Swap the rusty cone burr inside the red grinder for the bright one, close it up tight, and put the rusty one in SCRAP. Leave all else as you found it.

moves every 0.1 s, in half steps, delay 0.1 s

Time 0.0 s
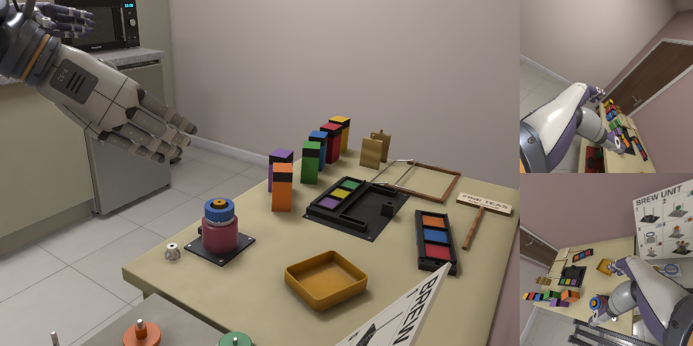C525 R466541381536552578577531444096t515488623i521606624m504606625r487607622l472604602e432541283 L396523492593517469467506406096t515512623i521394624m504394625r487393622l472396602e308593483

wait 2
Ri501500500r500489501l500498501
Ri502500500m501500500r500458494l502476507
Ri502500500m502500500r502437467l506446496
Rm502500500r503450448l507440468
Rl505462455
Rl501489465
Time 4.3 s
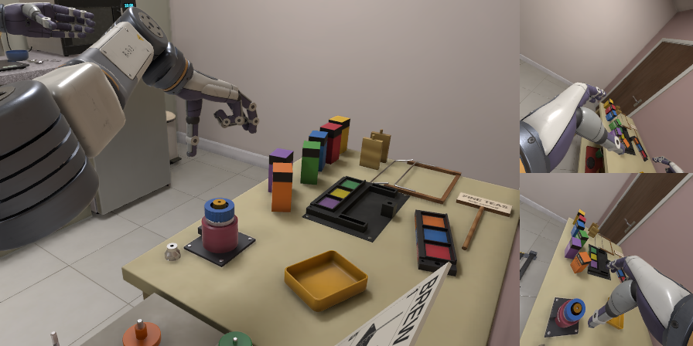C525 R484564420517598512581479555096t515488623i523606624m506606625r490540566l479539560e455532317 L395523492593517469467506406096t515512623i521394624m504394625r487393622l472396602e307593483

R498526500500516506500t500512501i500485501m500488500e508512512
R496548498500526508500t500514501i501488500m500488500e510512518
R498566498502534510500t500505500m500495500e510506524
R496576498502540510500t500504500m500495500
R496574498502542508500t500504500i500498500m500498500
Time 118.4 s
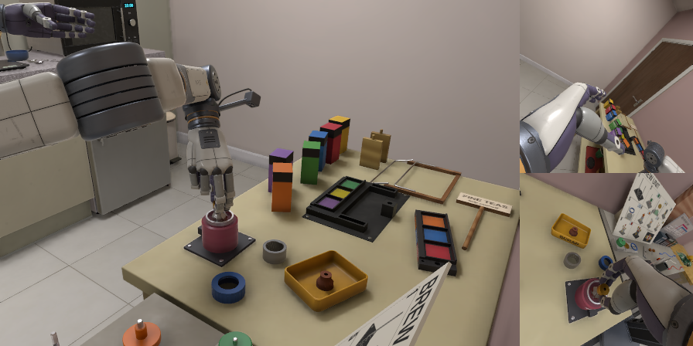C525 R482595419500600499527499404025t510526624i525564625m507567625r490543556l478542551e458531366 L396523492593517469467506406096t515512623i521394624m504394625r487393622l472396602e308593483

R500492500500496500500t504485500i499520500m499515500r500498506l500499504
R504484500500492500500t503491500i499512500r500499504l501498504
R508470498500488500500r500498504l501499505e496480490
R518462494500486500500t501500501i500499501r500498503
R542464485500484500500r500499503
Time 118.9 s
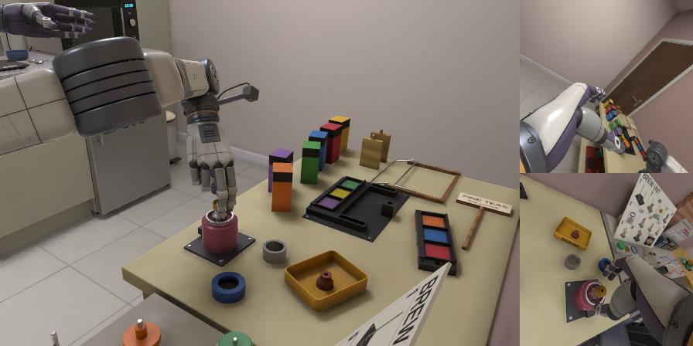C525 R483591418500600499532499405056t514511624i524583625m506582625r490540562l479539557e457530365 L396524492593517469467506406096t515512623i521394624m504394625r487393622l472396602e308593483

R570478477500484500500r500500502l500500502
R593494470500484500500
R597506468500484500500r500501501e506508482
R587524470500484500500r500501501e506512484
R568542477500482500500r500501501e506516488
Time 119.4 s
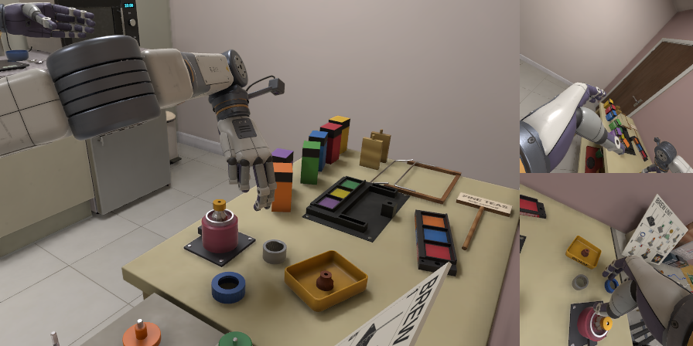C525 R501588412500600499544500410055t515512625i524582626m506582625r490540565l479539559e458529360 L396523492593517469467506406096t515512623i521394624m504394625r487393622l472396602e308593483

R544556485500482500500r500500501
R526558492500484498500
R510550496502486498500
R502542498500488498500
R500528500500490500500
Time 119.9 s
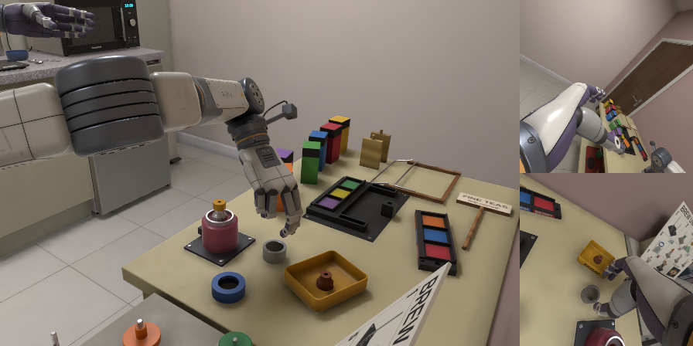C525 R509600409500600500556500417055t515512625i524582626m506582625r490540566l479539560e460534358 L396523492593517469467506406096t515512623i521394624m504394625r487393622l472396602e307593483

R500518500
hold
hold
R500500500
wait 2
R500506500
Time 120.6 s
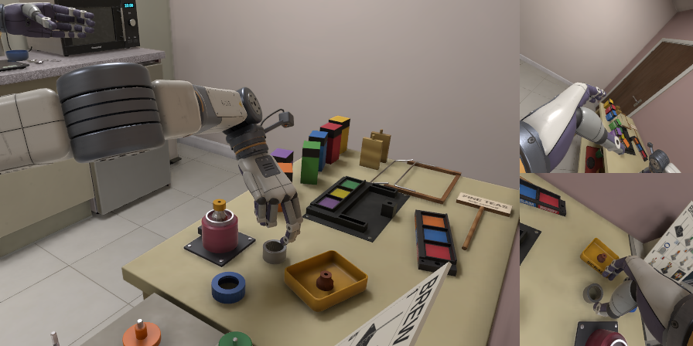C525 R509603409500600500558500419055t515512625i524582626m506582625r490540566l479539560e460535357 L395523492593517469467506406096t515512623i521394624m504394625r487393622l472396602e307593483

R500514500
R500528500
R500538500
R498542500
R498536500502500500500t500504500i500495500m500495500
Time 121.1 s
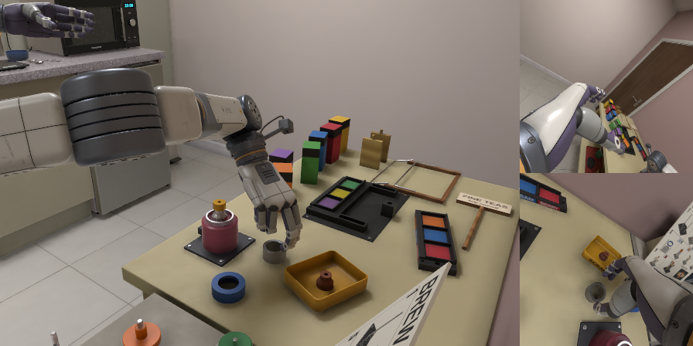C525 R509608409500600499558500419055t515512625i524582626m506582625r490540566l479539560e460537358 L395523492593517469467506406096t515512623i521394624m504394625r487393622l472396602e307593483

R500526500
R500516500t500504500i500495500m500495500
Rt500504500i500494500m500495500
Rt500504500i500494500m500495500
Rt500505500i500494500m500495500
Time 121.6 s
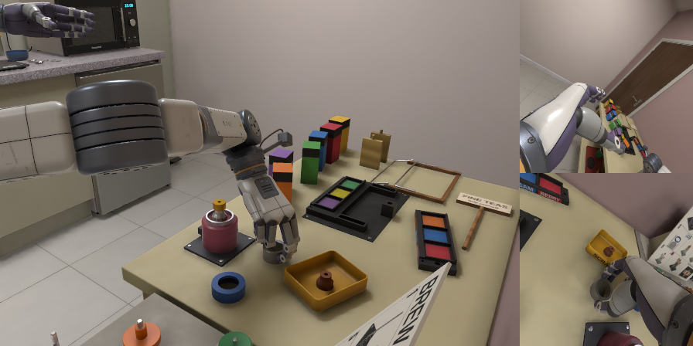C525 R509613409500600500558500419043t515517625i524574626m506575625r490540566l479539560e461540358 L396523492593517469467506406096t515512623i521394624m504394625r487393622l472396602e307593483

R500500500t500500499i500499500m500495500
Rm500498500
Rt501507499i499495499
Rt501514498i499493498m500497498r500500497l501500498
Rt501511499i499495499m500498499
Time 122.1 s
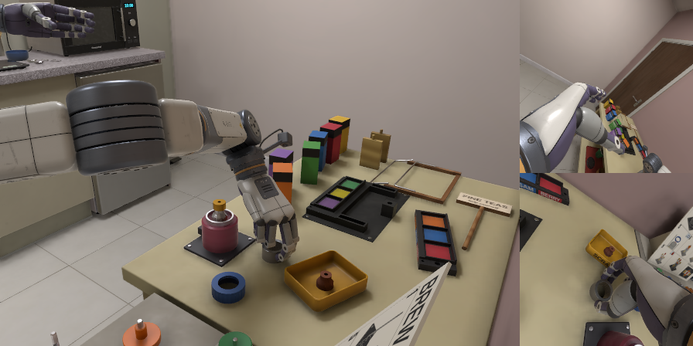C525 R509613410500600500558500419040t515517624i524572626m506572626r490540566l479539560e461540358 L396523492593517469467506406096t515512623i521394624m504394625r487393622l472396602e307593483

Rt500511499i499494499m500497499r500500497l501500497
R500496500500494500500i499493499m500496499r500500497l501500497
R500490500500484500500t501511499r500500497
R500476500500472500500t501512498r500500497l500500498
R500462500500462500500m500495499r500500497l500500498e503492452
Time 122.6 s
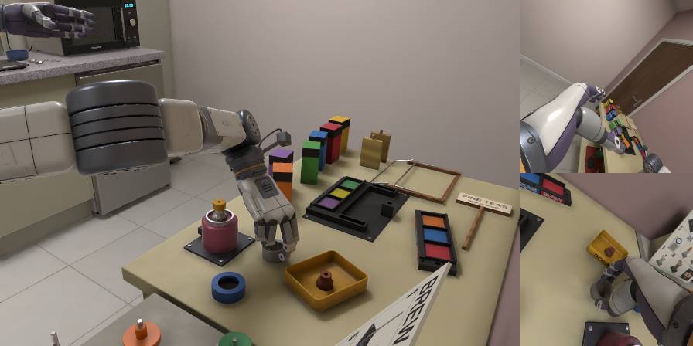C525 R509613410500600500561500421039t515518625i524572626m506572625r490540561l480539555e461540357 L396524492593517469467506406096t515512623i521394624m504394625r487393622l472396602e307593483

R500442500500458500500l500500498e503492446
R500424500500456500500t501513497i499492498r500501498l500501498e499482442
R494408502500456500500t501514497i499491498m500494498
R480398506500454500500t501515497r499501499l500501499
R460406513500454500500r499501499l500501499
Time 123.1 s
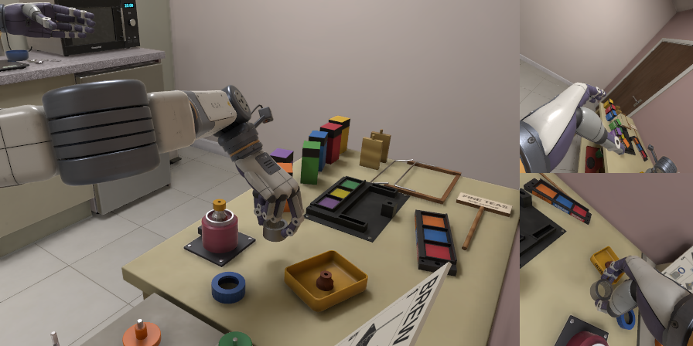C525 R508597410500600500586500448038t515519624i524572626m506572625r491540558l479540552e460535343 L396524492593517469467506406096t515512623i521394624m504394625r487393622l472396602e307593483

R438428521500454500500
R424458525500456500500
R419482526500456500500r500501499l500501499e496494476
R425496527500456500500e496496478
R436504523500454500500e496498478
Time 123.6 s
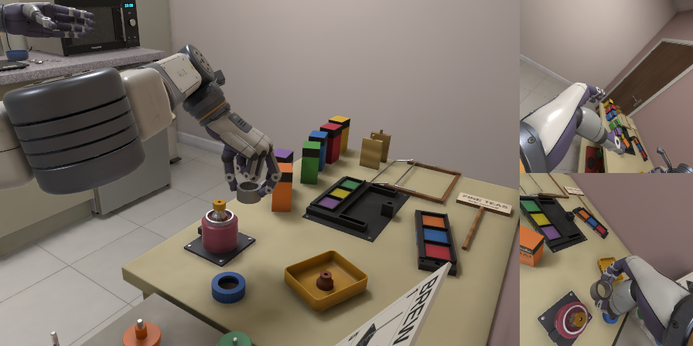C525 R495584414500600500598500479038t515519624i524572626m506572625r490541557l478541551e459532337 L395523492593517469467506406096t515512623i521394624m504394625r487393622l472396602e307593483

R450508517500458500500
R462510513500462502500
R474512508500472502500
R484514504500480502500
R494510502
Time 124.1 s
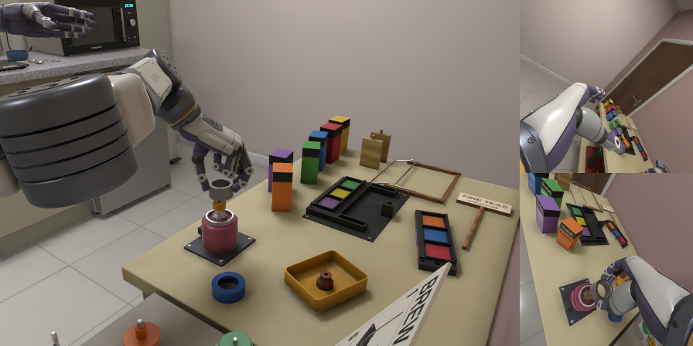C525 R483586418500600500599500512038t515519624i524572626m506572625r490542556l478542551e459533332 L396523492593517469467506406096t515512623i521394624m504394625r487393622l472396602e308593483

R498504500502496500500
R500500500
hold
hold
R502502502
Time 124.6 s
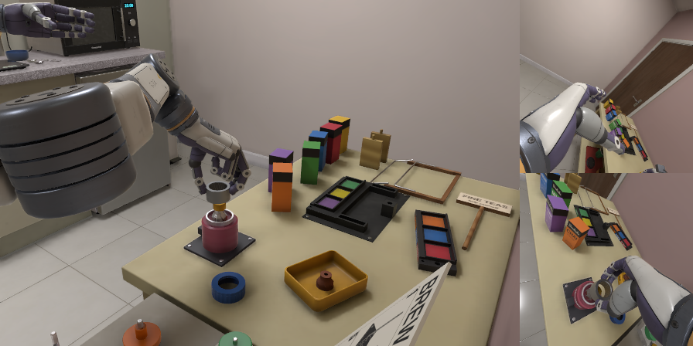C525 R482587419500600501599500516038t515519624i524572626m506572625r490542556l478542551e459534331 L396523492593517469467506406096t515512623i521394624m504394625r487393622l472396602e308593483

R502508502
R502516502
R500524500
R500530500
R500532500
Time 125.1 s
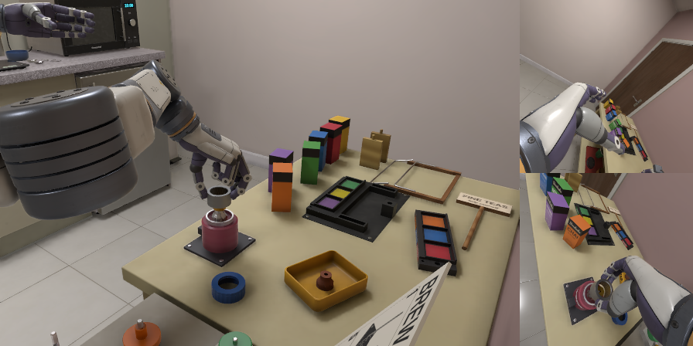C525 R482591419500600500599500516038t515519624i524572626m506572625r490542556l478542551e459535331 L396523492593517469467506406096t515512623i521394624m504394625r487393622l472396602e308593483

R500530500
R500526500498500500500
R498522500
R498516500
R500512500
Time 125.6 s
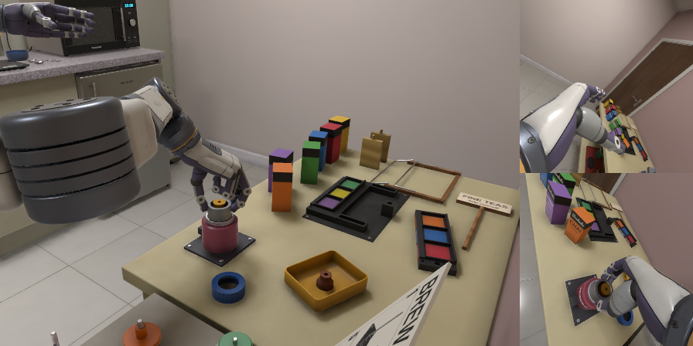C525 R482597419500600500599500516038t515519624i524572626m506572625r490542556l478542551e460537332 L396523492593517469467506406096t515512623i521394624m504394625r487393622l472396602e308593483

R500506500
hold
R500500500
hold
hold
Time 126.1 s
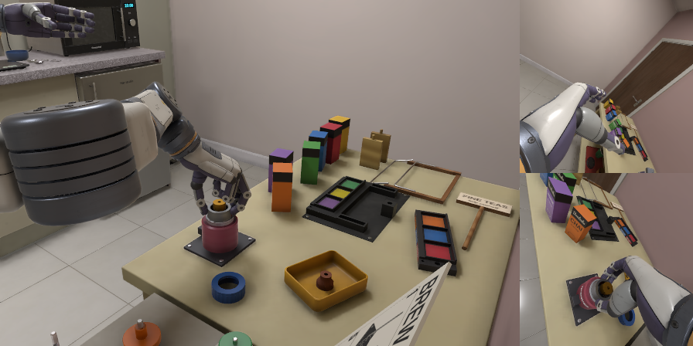C525 R482598419500600500599500516038t515519624i524572626m506572625r490542556l478542551e460538332 L396523492593517469467506406096t515512623i521394624m504394625r487393622l472396602e308593483

Rt501507499i499496499m500497499
R500498500t500501500i500500501m500499500
Rt500498500i500502500m500502500
Rt500496500i500504500m500504500
Rt500490500i500512499m500512500r500499502l500499501
R500498500500498500500t500488500i500514499m500514500r500497503l501497503
R500492500500490500500t500492500i500510500m500510500r500499506l500499504
R500484500500480500500r500500504l500499503
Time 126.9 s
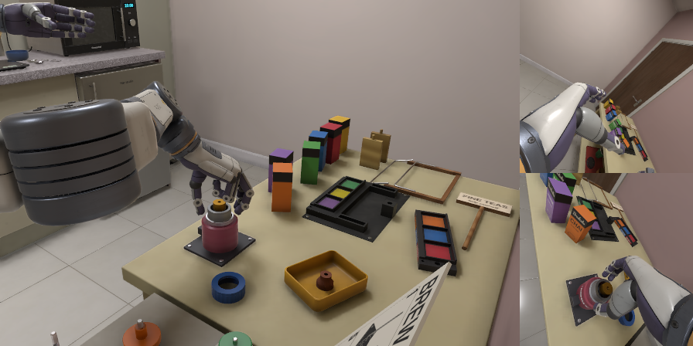C525 R483598419500600500599500516060t514509624i524583625m506583625r490540558l478540552e460538332 L395523492593517469467506406096t515512623i521394624m504394625r487393622l472396602e308593483

R500468500500470500500r500499503l500501504e495498470
R500454494500462500500r500500502e491498460
R505450472500458500500r500500502
R509456444500458500500r500500502l500500501
R516472412500458502500r500500502
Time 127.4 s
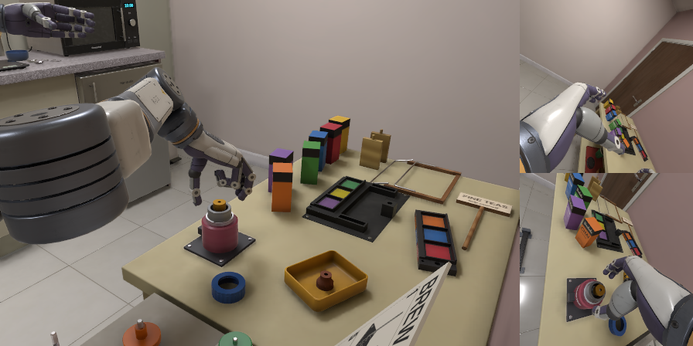C525 R483590416500600499590500543067t514505624i524588626m506587625r490540564l478540558e457540320 L395524492593517469467506406096t515512623i521394624m504394625r487393622l472396602e307593483

R520488392500458502500l500499501
R522504386500458500500r500501502l501499502
R520514392500456500500l501500501
R516532414500456500500l501500501
R513548436500458500500
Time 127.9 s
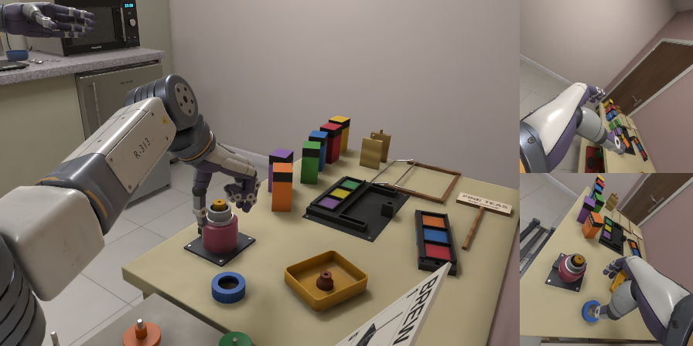C525 R487588392500600500571500571067t514505624i524588626m506587625r490540566l479540559e445557295 L395523492593517469467506406096t515512623i521394624m504394625r487393622l472396602e307593483

R509560460500458500500t501501500
R506558478500458500500e482522482
R502552490500462500500e492514494
R500540498500468500500e498510500
R500528500500476500500e500502500
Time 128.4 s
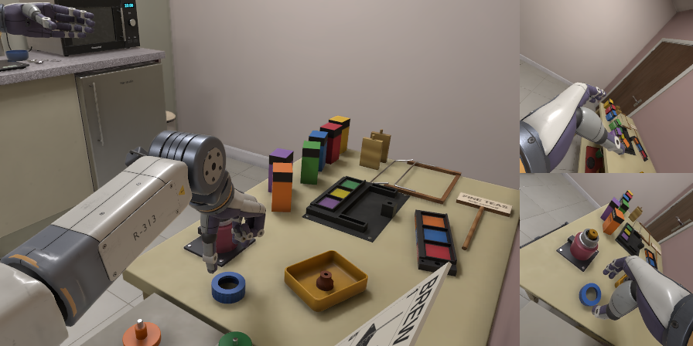C525 R488600385500600500546500589067t515506624i524588626m506587625r490540566l479539560e441562291 L395523492593517469467506406096t515512623i521394624m504394625r487393622l472396602e308593483

R500518500500486500500
R500508500
hold
hold
R500508500
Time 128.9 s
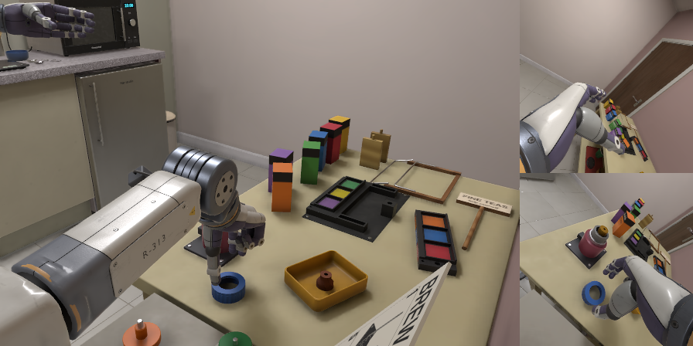C525 R488604385500600500536500593067t515506624i524588626m506587625r490540566l479539560e441562291 L395523492593517469467506406096t515512623i521394624m504394625r487393622l472396602e307593483

R500518500
R500532500
R502540500
R502542500
R500540500t500505500i500496500m500495500e502488500
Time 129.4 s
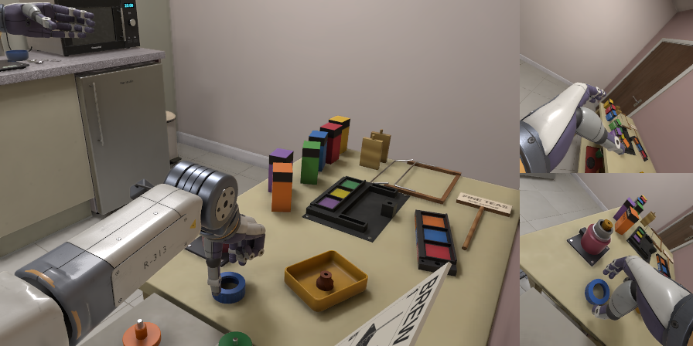C525 R489611385500600500537500593066t515506624i524588626m506587625r490540566l479539560e441562291 L395523492593517469467506406096t515512623i521394624m504394625r487393622l472396602e307593483

R500530500500498498500
R500518500t500505500i500496500m500495500
Rt500505500i500496500m500495500
Ri500496500m500495500
Rt500504500i500495500m500495500
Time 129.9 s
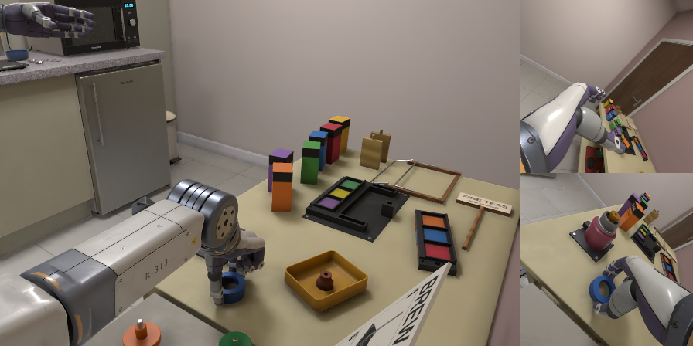C525 R489615385501600500536500593053t515513624i524581626m506580625r490540566l479539560e441560291 L395523492593517469467506406096t515512623i521394624m504394625r487393622l472396602e308593483

Rt500499500i500495500m500501500
Ri500499500m500499500
Rt500506499i499498499m500497499r500500499l500500499
Rt500513499i499496499m500494499r500500497l500500497
Rt501516498i499494499m500493498
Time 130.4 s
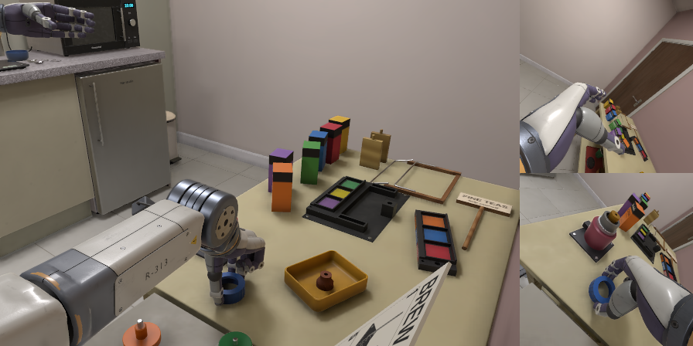C525 R489615385501600500536500593052t515513624i524579625m506579625r490540566l479540559e441560291 L396523492593517469467506406096t515512623i521394624m504394625r487393622l472396602e308593483

Ri499493499r500500497l501500497
R500498500500496500500t501515498i499492499m500492498r500500497
R500492500500486500500r500500497l501500498
R500478500500474500500r500500497l500500498
R500464500500462500500
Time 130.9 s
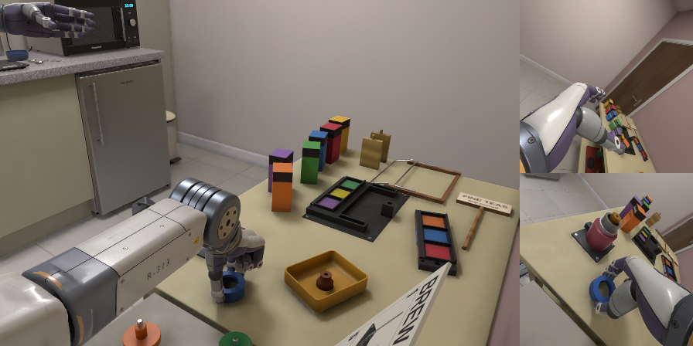C525 R488614385500600500528500596050t515514624i524579625m506578625r490540561l479540555e441560291 L396523492593517469467506406096t515512623i521394624m504394625r487393622l472396602e308593483

R500448502500456500500r500500497l500500498
R500432500500454500500
R498416506500456500500
R496402514498456502500r499501498l500501499
R493406534498456502500
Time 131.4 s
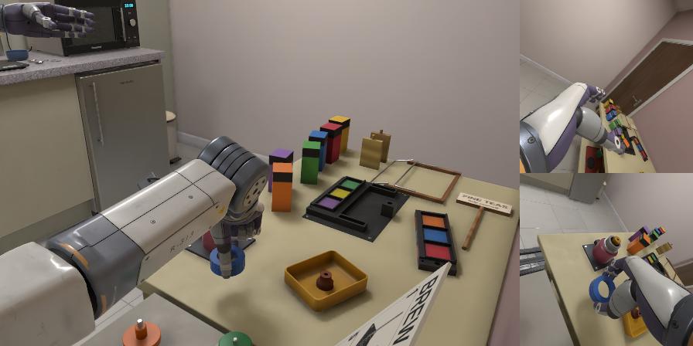C525 R488600385501600500496500600050t515514624i524579625m506578625r491540558l479540553e444558294 L396523492593517469467506406096t515512623i521394624m504394625r487393622l472396602e308593483

R489422560498454500500
R484452582500454500500r500502499l500501499
R482478592500456500500e542438591
R482494590500456502500e536442595
R484500582500456500500
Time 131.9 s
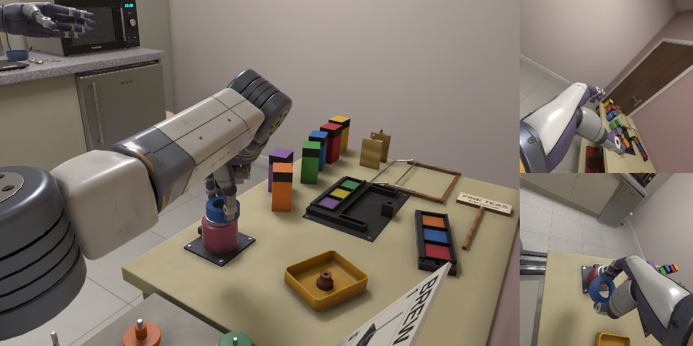C525 R485586401500600500460500592050t515514624i524579625m506578625r490542556l478542551e454546310 L396523492593517469467506406096t515512623i521394624m504394625r487393622l472396602e307593483

R487502572500456500500
R489506560500456500500
R489508550500458500500
R493512536500462500500
R496512526500470500500
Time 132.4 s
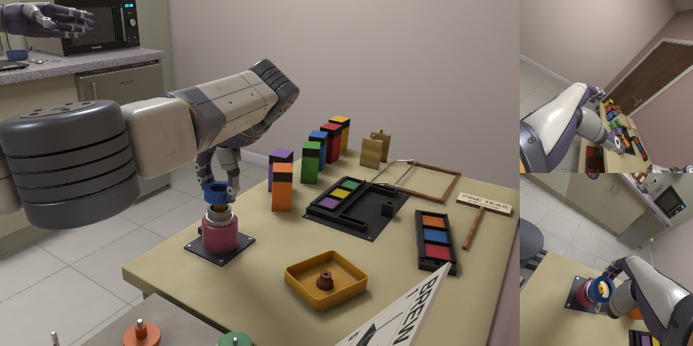C525 R483587416500600500431500572050t515514624i524579625m506578625r490542556l478542551e460538331 L396524492593517469467506406096t515512623i521394624m504394625r487393622l472396602e308593483

R498512512500482500500
R498510506500490500500
R500504500
hold
hold
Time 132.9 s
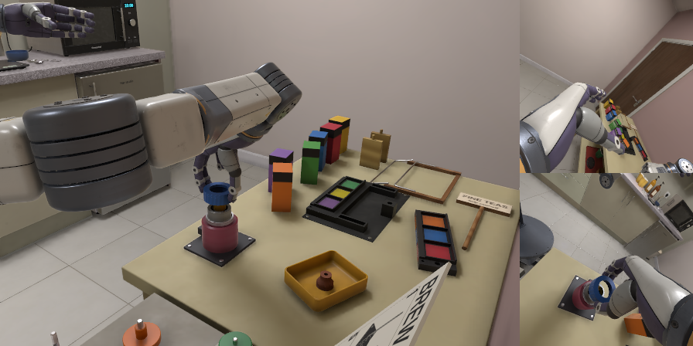C525 R482589419500600500422500563050t515514624i524579625m506578625r490542556l478542551e461538339 L395523492593517469467506406096t515512623i521394624m504394625r487393622l472396602e308593483

R500504500
R500508500
R500516500
R500522500e500500500
R500528500
R500526500
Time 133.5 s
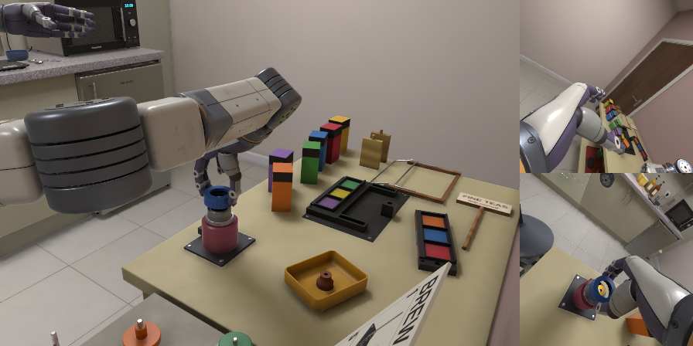C525 R482592419500600500422500563050t515514624i524579625m506578625r490542556l478542551e461539339 L396523492593517469467506406096t515512623i521394624m504394625r487393622l472396602e308593483

R500524500
R502518500502500500500
R500512500
R500508500
hold
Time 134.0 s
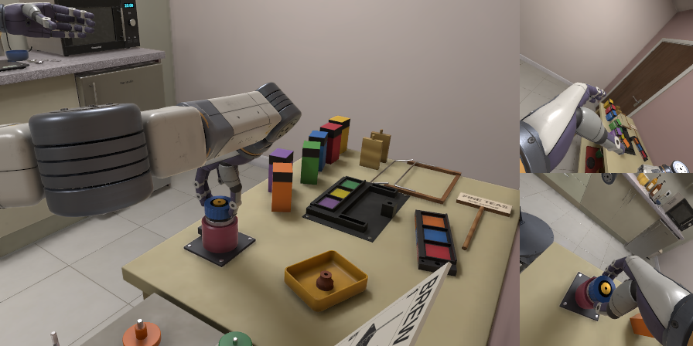C525 R482597419500600500422500563050t515514624i524579625m506578625r490542556l478542551e461540339 L395523492593517469467506406096t515512623i521394624m504394625r487393622l472396602e307593483

hold
hold
R500504500500516500500t500521497i500490499m499490498r500501500
R500504500500532500500t500522496m499489498
R500502498500556500500i499490499
R502502498500574500500t501523496e487498430
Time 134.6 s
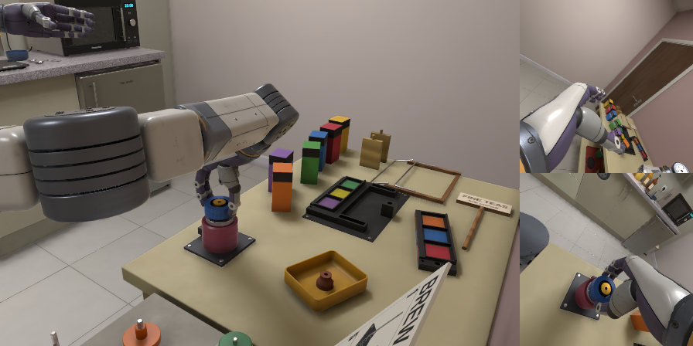C525 R482597419500600501428500570049t515514624i524578625m506578625r490543556l478542551e461540336 L395523492593517469467506406096t515512623i521394624m504394625r487393622l472396602e307593483

R502502498500592500500
R502502498500600500500
R502502500502600500500
R500502500502594500500
R500502500502590500500e491516468
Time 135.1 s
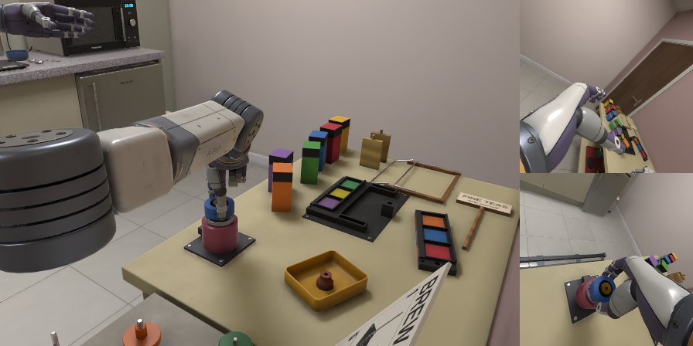C525 R482597419501600500498500600049t514515624i524579625m505578625r490543556l478542551e457542318 L395523492593517469467506406096t515512623i521394624m504394625r487393622l472396602e307593483

R500502500500590502500e496520482
R502502500500590502500t503521496i499489498
R502502500500594500500e508512516
R500502500500604500500
R500502500500612500500
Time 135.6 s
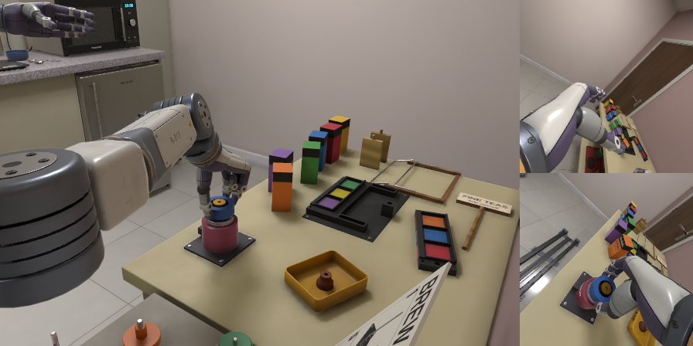C525 R482597419500600500565500576049t515515624i524579625m505578625r490543556l478542551e457545318 L395523492593517469467506406096t515512623i521394624m504394625r487393622l472396602e307593483

R500502500500620500500
R500502500500624500500
R500502500500624502500e514468616
R502502500498624502500
R502500500498624502500
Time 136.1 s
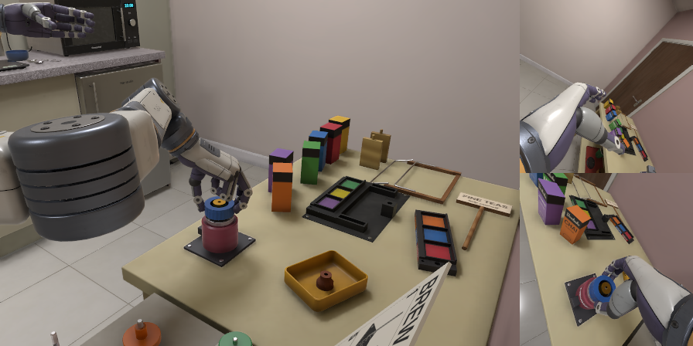C525 R482597419500600501600500499049t515515624i524579625m505578625r490543556l478542551e461540335 L395523492593517469467506406096t515512623i521394624m504394625r487393622l472396602e307593483

R500502500498626500500e494478614
R500502500498626500500e486470606
R500500500498622502500e478458598
R500500500500612502500e480472580
R500500500500596500500t500517498i499492500m501492499
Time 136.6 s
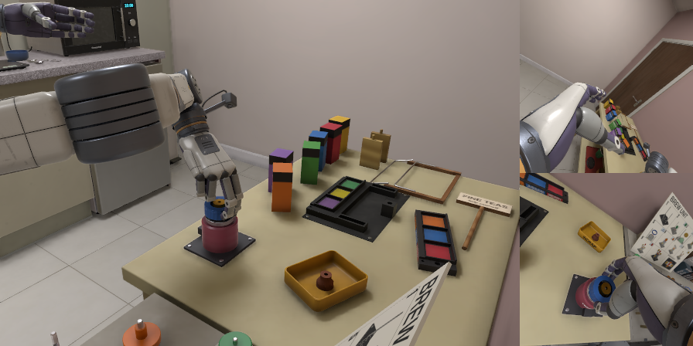C525 R482597419500600500553500415049t516514624i524578625m505578625r490543556l478542551e459534360 L395523492593517469467506406096t515512623i521394624m504394625r487393622l472396602e308593483

R500500500500574500500t500506500i500497500m500497500e489498540
R500500500500552500500t500499500i500501500m500501500
R500500500500528500500t501497500i500503500m499503500e492488514
R500500502500512500500t501496500i500505500m500505500
Rt500493500i500508500m500509500r500498503l500499501
